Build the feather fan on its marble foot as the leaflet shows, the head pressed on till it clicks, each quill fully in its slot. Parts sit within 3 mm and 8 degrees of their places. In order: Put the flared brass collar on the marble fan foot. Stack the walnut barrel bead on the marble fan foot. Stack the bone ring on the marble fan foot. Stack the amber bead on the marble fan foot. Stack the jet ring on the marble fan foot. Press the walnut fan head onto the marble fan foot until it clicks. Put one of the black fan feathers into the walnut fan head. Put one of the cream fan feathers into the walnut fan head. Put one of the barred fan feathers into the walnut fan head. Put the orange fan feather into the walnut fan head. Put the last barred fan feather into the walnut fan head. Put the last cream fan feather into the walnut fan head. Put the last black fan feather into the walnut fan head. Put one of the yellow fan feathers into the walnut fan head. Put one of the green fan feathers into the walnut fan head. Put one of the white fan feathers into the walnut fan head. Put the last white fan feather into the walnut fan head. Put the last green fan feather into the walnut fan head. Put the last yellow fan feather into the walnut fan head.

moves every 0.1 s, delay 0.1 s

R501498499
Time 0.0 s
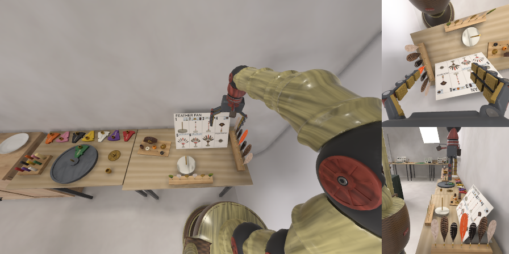C552 R546631358500600500401500517132e549529258

B498503500
R501499498 B493512500
B487522499
B482530499
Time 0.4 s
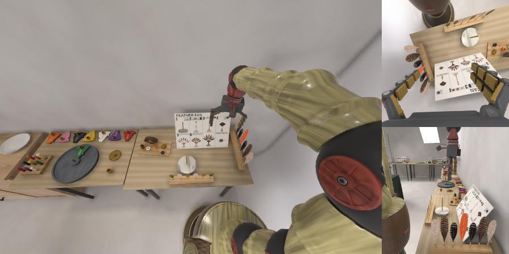C552 R545632358500600500401500517132e547529257

B480535499
B480535500
B482530500
B487522500
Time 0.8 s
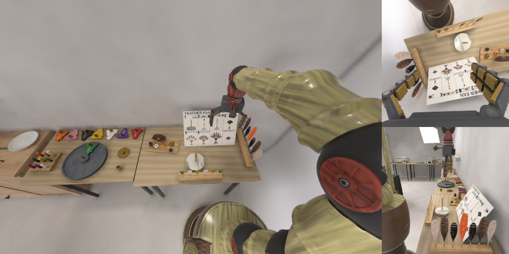C552 R547631358501600500401501517132e551529259

hold
hold
hold
hold
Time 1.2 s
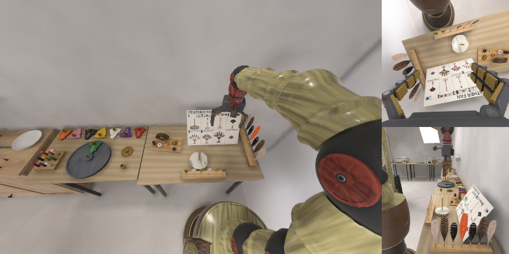C552 R547632359500600500401500517132e549529259

hold
R492504500500499500460
R487512504500498500460
R479522508500497500460
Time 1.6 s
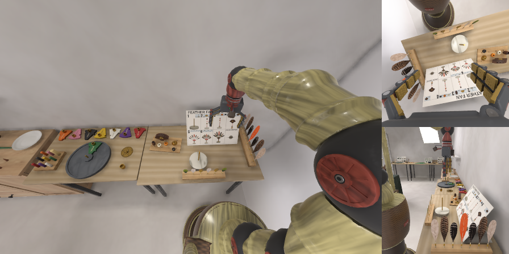C552 R544634360500600499401500516132e549530261

R471528511500496500500
R465533512501495501500
R462535513501495501460
R462535512501495501460
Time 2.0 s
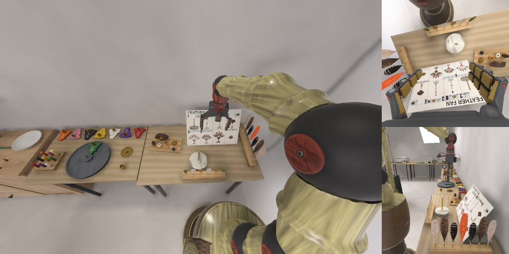C552 R530648365501600499400501510116e544534271

R463535513501495501460
R463535513501494501460
R463535513501494501465
R462535513501495501500
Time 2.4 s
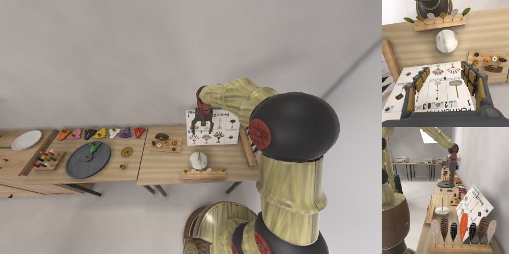C552 R514663371501600499400501502079e537540284

R462535513501495501500
R462535513501494501500
R463535513501494501500
R463535514501495501500
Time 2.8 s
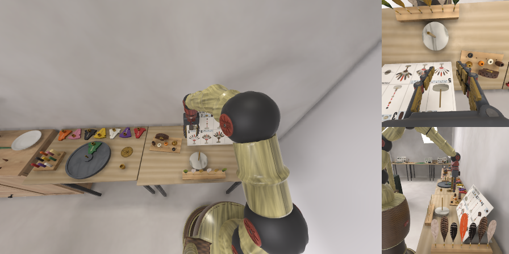C552 R498679376501600499400501494062e528549296

R463535513501495501500
R462535513501495501500
R463536513501495502500
R463536514501494502500
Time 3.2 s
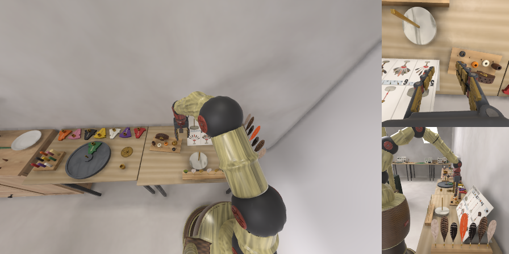C552 R482695382501600499401501487063e517562306

R465536513502494501500
R469533511502495501500
R475529509501496501500
R484521506501497501500
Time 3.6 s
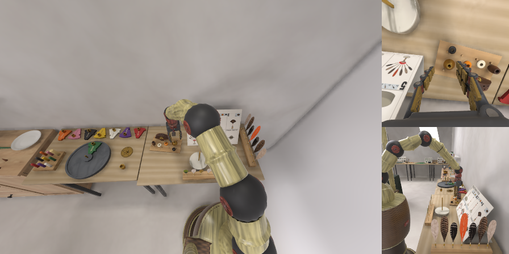C552 R469710387501600499402501479062e508575314

R493514503
R498505501
hold
hold
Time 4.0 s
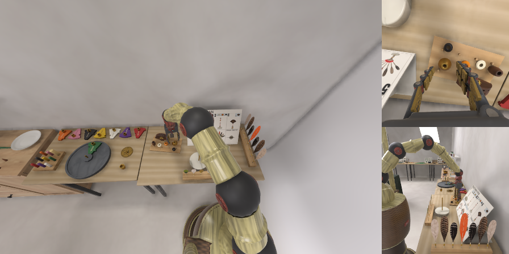C552 R467714388501600500402501478063e507578315

hold
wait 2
R501497498
R502496497
hold
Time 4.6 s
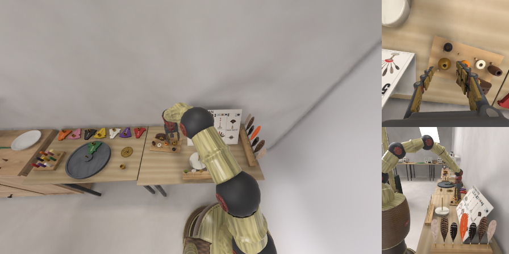C552 R467714388500600500402500478062e507578315

hold
hold
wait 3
R501507500
R502515502499500500500
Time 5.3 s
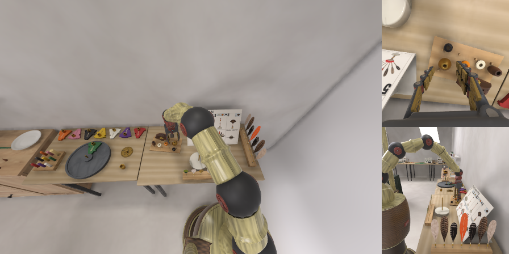C552 R467714388500600500402500478062e507579315

R503520501
R502517501
R501515499
R501512499
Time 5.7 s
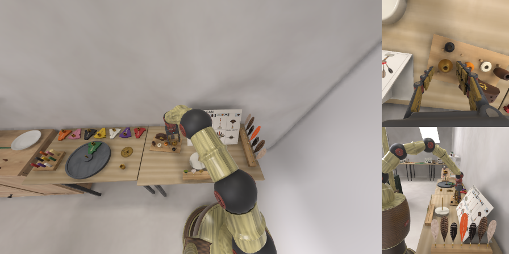C552 R467722388501600499402500478062e506584318

R501507498
hold
R501498499
hold
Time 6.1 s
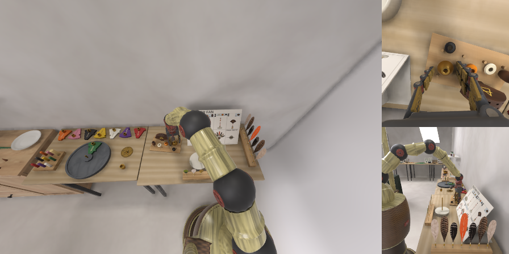C552 R467725389500600499402500478063e505586319

R501498499500500501474
hold
R501498499500500500500
hold
hold
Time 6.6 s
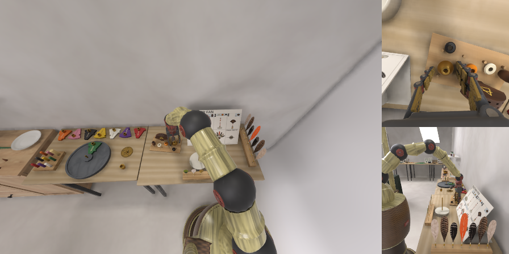C552 R467725389500600499402500478056e505586319

hold
hold
hold
hold
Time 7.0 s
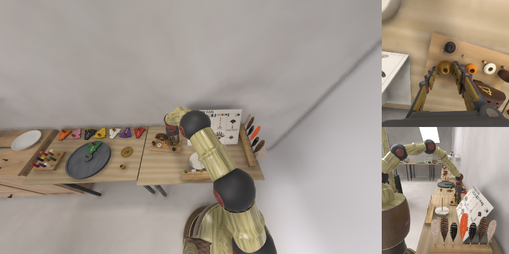C552 R467725389500600499402500478044e505586319

R501499498500500500490
hold
hold
hold
hold
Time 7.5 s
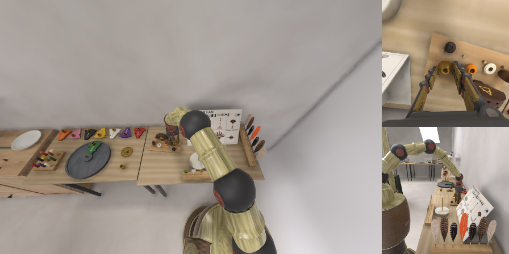C552 R467725389500600499402500478044e505586319

hold
R500493498
R500487497
R499481498
R500480496
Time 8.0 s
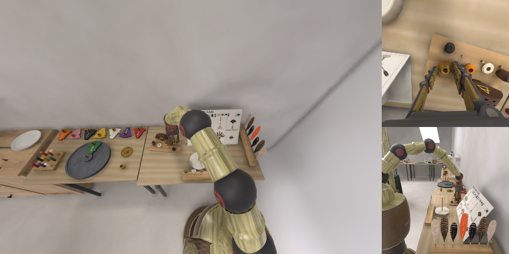C552 R467722388500600499402500478044e506583318

R506478492500498500500
R515477487500495500500
R526472481500493500500
R533468476500491500500
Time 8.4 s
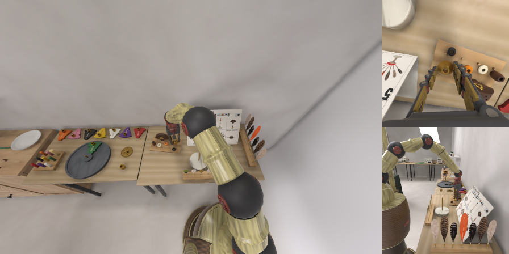C552 R473713383500600500404500472044e511573312

R537467473500491500500
R538468472500491500500
R538469473499491499500
R538470473499490499500
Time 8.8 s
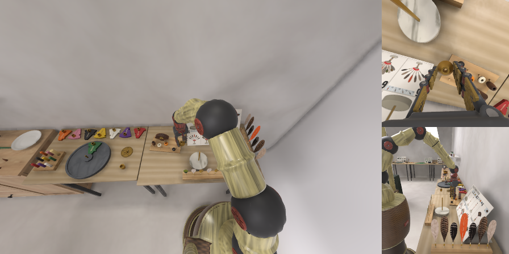C552 R488700373499600501409499459044e520558302

R539471473499490499500
R539471472500491499500
R537472473500492499500
R533475475499492499500
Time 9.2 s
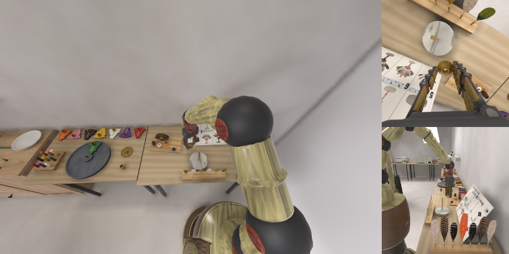C552 R503689362499600501415500448044e531547289

R525482482499494499500
R517488488499496499500
R509494494
hold
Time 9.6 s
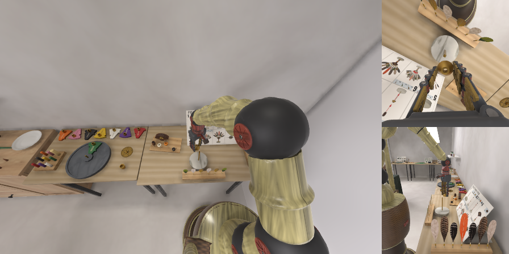C552 R511683357500600500418500442044e535543283

hold
hold
hold
hold
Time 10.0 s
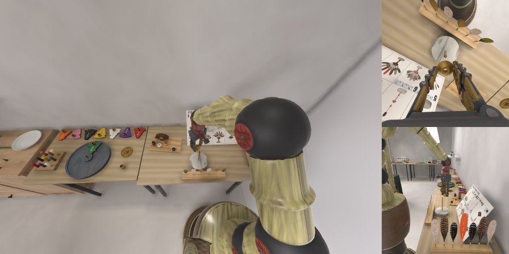C552 R511683356500600500418500442044e535543283

hold
R504499494
R507499488
R510499484
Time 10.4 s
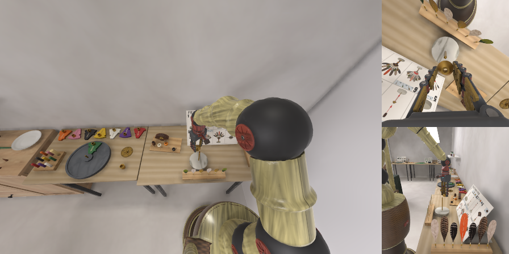C552 R512684354500600500418500442044e536542281

R511500484
R509502488
R505504493
R502506497
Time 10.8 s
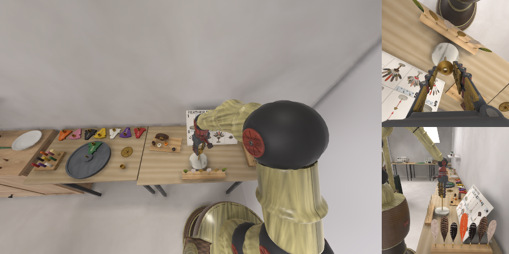C552 R515685350500600500418500442044e537541279

R501507498
R501508498
R501511498
R501518498
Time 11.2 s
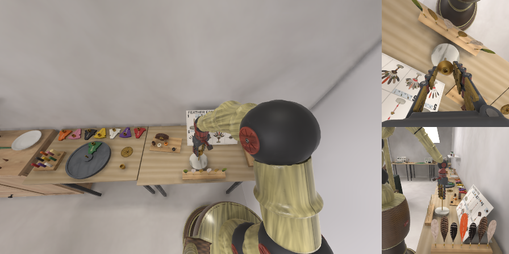C552 R515690349500600500418500442044e536543282

R501526499
R501532499
R501535499
R501535499
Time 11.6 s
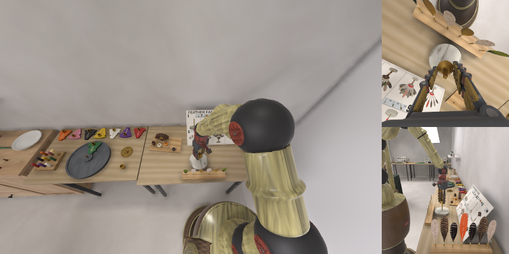C552 R515703349500600499418500442044e534549290

R501534499
R501530499
R501524498
R501516499
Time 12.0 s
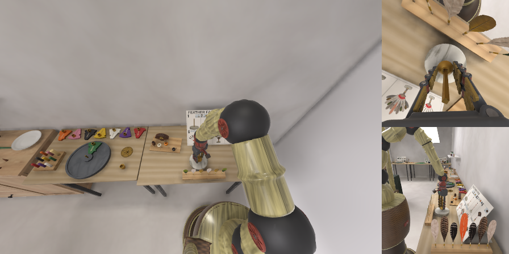C552 R515717349500600499418500442044e531557298

R501509499
R501504498
R501501498500500500514
hold
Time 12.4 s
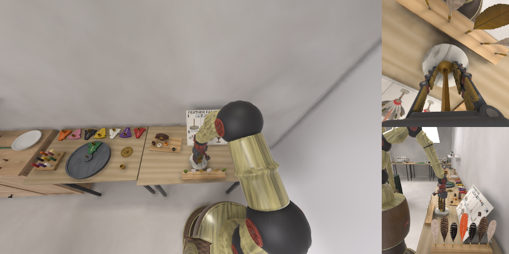C552 R515720349500600500418500442044e530559300

hold
hold
hold
hold
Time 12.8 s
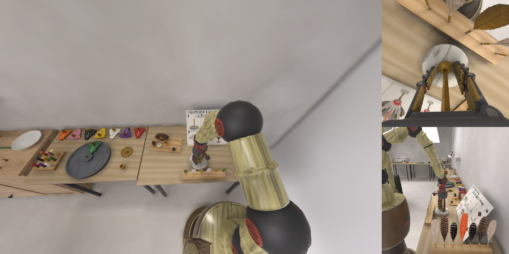C552 R515720349500600500418500442058e530559300

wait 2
R499493500
R496487502
R487484507
R477485512500500500485
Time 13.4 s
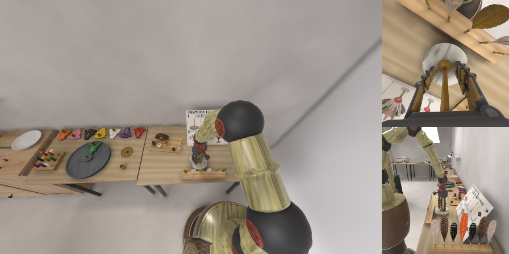C552 R514717350500600500418500442058e530557299

R464486518
R455487521
R450489521
R449490520
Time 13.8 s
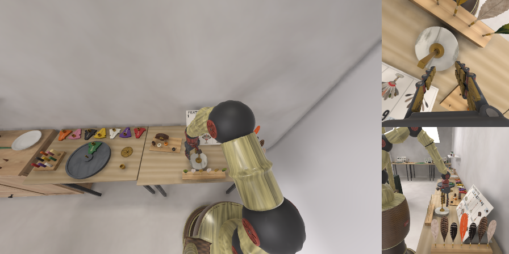C552 R498712358501600499418501442050e521559300

R449492519
R449493518
R449493518
R449493519
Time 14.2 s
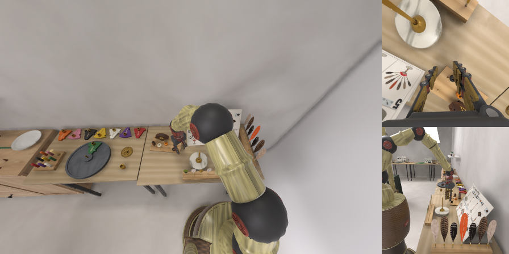C552 R476709366501600499418501442043e511565303

R448494519
R448494518500500501500
R448494518
R449495518
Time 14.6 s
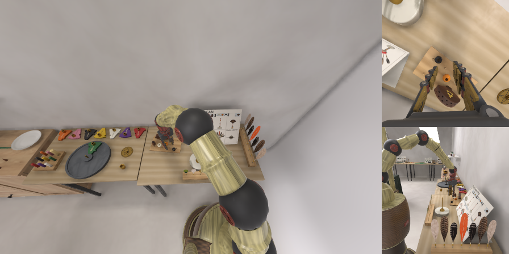C552 R454707375501600499418500442043e500574307

R449496518
R450497517
R458499515
R468502511500500502500
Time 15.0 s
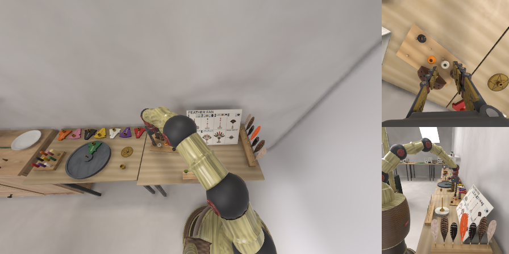C552 R433707382501600499418500442043e490587311

R481504507
R492505502
R498503500
hold
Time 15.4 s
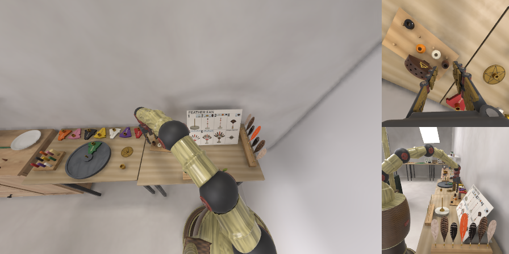C552 R426709385500600498418499442043e487593313

hold
hold
hold
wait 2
R502505498501503500500
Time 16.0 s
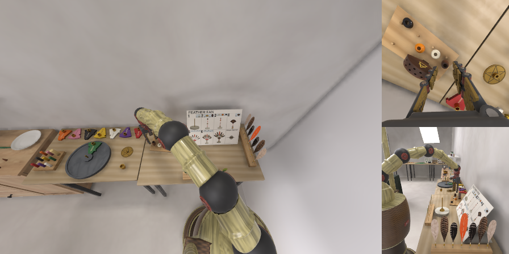C552 R425710385500600499418499442043e487593313

R503512498502506500500
R503516498501505499500
R501514499501503500500
R501514499
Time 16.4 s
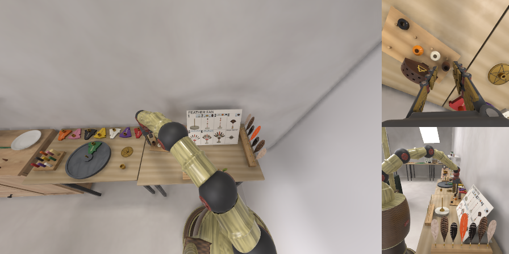C552 R426716385500600500415500448043e486596314

R501513498
R501513498
R501511499
R501506499
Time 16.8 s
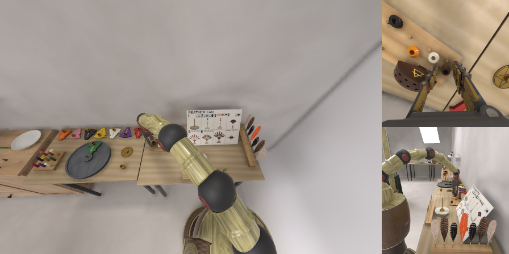C552 R426722385500600500415500448043e485599315

hold
R501497498
R501497498500500500474
hold
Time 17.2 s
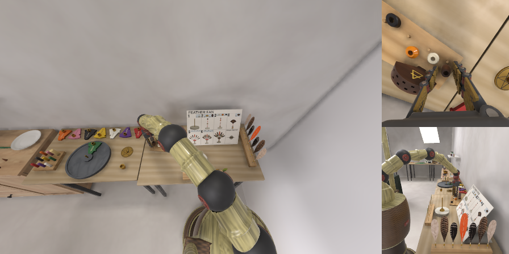C552 R426723385500600500415500448043e485600315

R501498499
hold
hold
hold
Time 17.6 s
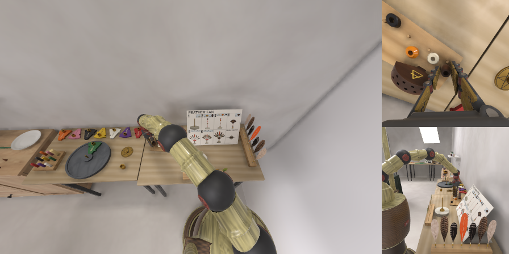C552 R426723385500600500415500448027e485600315

hold
hold
hold
hold
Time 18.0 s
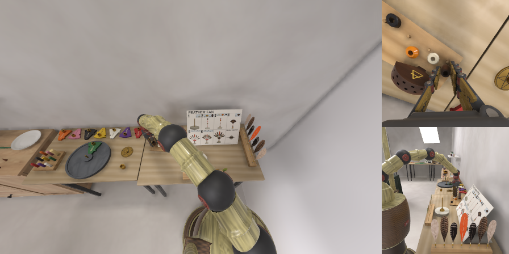C552 R426723385500600500415500448026e485600315

R501492500
R500486500
R500481501
R502481500
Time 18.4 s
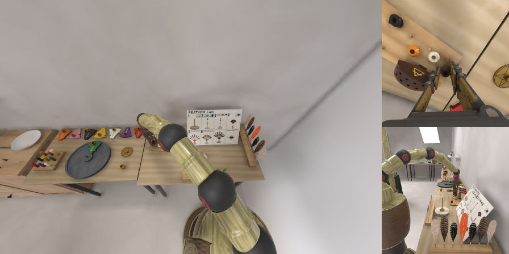C552 R426719386500600500415500448026e486597314

R511481497
R522482492
R534479487500499500500
R543477484
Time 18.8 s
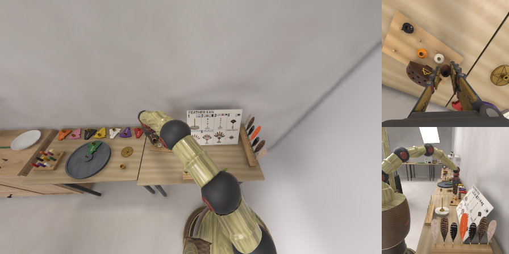C552 R434712383500600501415500448026e491587311

R547477482
R548479481499499499500
R548480481
R549481481499499499500
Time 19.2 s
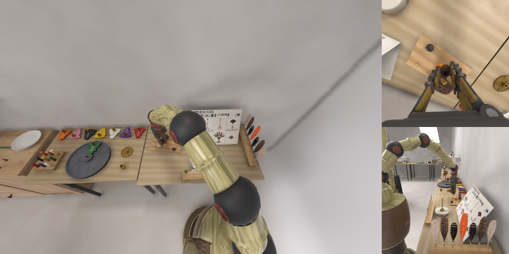C552 R453703376499600501416500446026e502571306

R549481481500499499500
R549481481
R549481481499499499500
R549481481499498499500
